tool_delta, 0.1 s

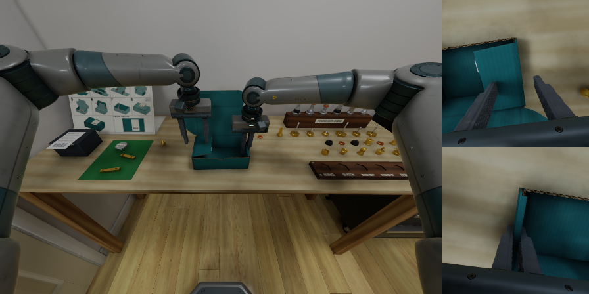R 103 421 471, 0 100 9, -100 0 -3, 9. L -97 359 465, 0 100 8, -100 1 -3, 68. Base. Head 0 40. Camera 452, 0 65 76, 100 0 0

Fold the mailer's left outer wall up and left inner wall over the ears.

R500500501500500500491 L501495536500500500501 B500500500 E500500
